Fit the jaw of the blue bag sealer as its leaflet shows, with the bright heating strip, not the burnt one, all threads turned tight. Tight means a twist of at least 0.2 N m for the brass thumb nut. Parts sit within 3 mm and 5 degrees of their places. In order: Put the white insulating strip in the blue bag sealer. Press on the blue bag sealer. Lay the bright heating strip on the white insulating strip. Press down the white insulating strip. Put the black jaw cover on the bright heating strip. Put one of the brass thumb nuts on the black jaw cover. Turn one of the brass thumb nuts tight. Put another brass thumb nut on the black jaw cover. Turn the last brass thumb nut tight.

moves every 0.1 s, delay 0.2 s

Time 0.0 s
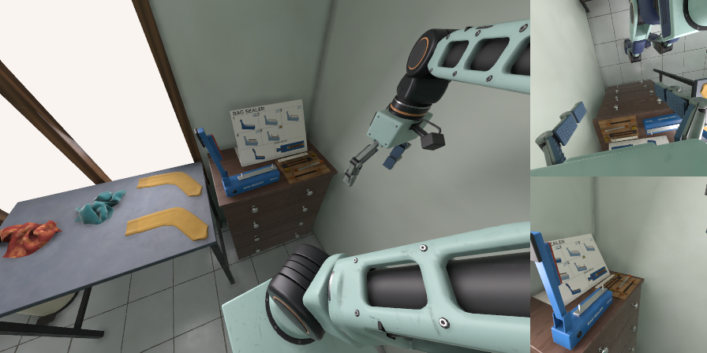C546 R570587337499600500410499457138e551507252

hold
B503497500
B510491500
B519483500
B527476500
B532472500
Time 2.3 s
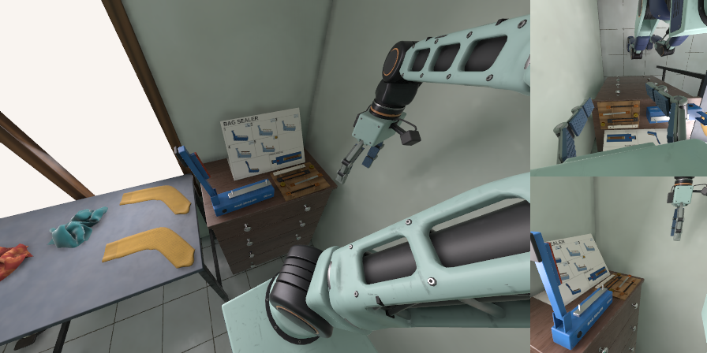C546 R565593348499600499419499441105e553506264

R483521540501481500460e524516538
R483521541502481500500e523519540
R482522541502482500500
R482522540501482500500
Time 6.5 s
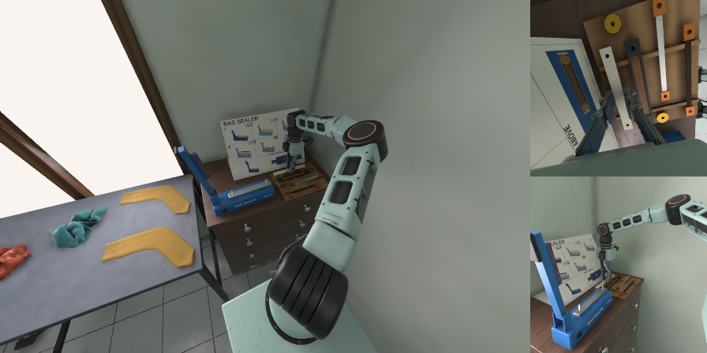C546 R531661424500600500537500407021e563566345

R500483500500500500490
R499469500e497483496
R499457499500499500500e495476494
R494453493
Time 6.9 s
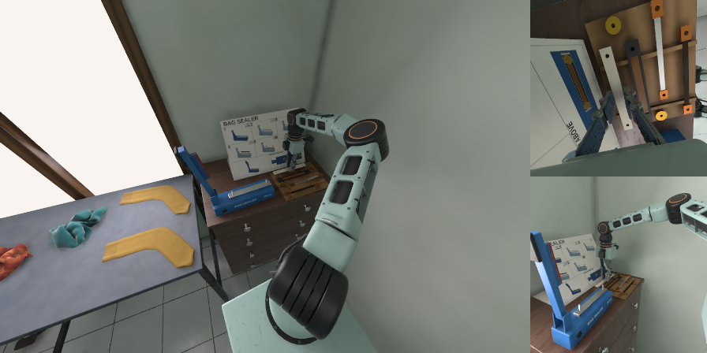C546 R531658424500600500537500407021e563564345

R486456484499499500500
R477468475
R469483467
R465495463499499500500
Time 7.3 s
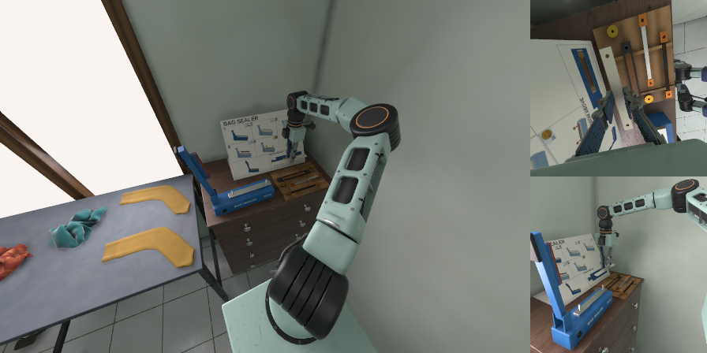C546 R528639420500600501538501408021e562552340

R465501462
R464503462499499501500
R464503462
R464502462500499501500
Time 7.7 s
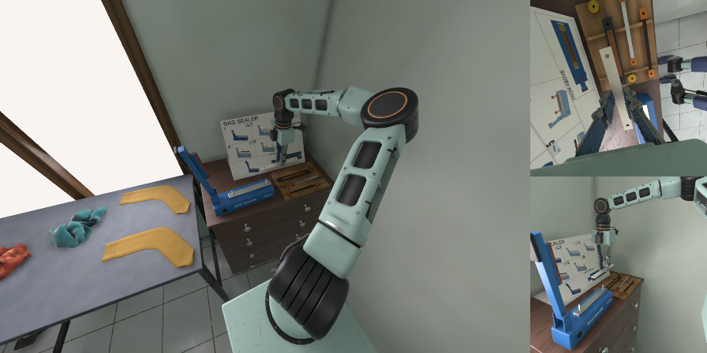C546 R514635405501600500539500408021e562543334

R463502461
R465502462
R466502464499499500500e486486498
R472502470e486489499
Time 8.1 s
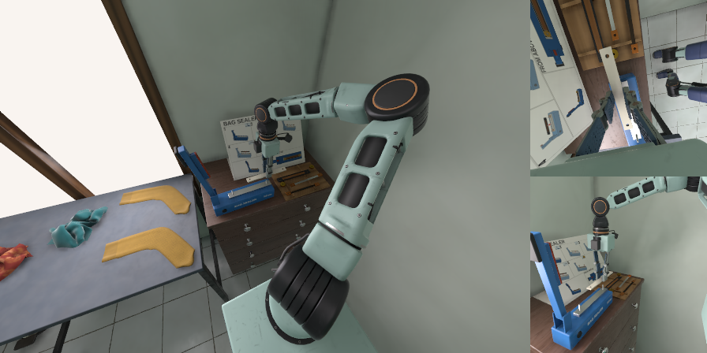C546 R498636387500600501540501408021e559536331

R479502478e491494500
R488501487e496497500
R494500493e498499500
hold
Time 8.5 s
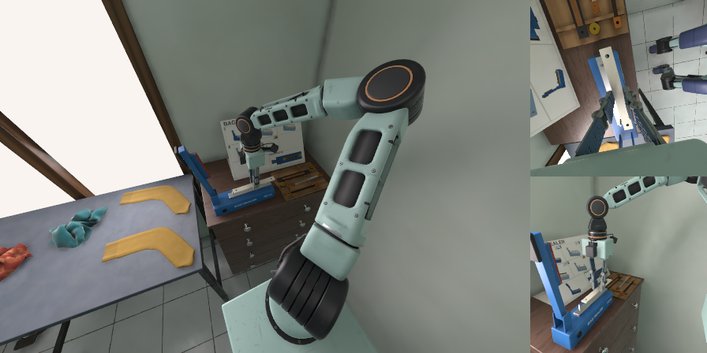C546 R486637374501600501541500409021e553531330

R499500500
hold
hold
hold
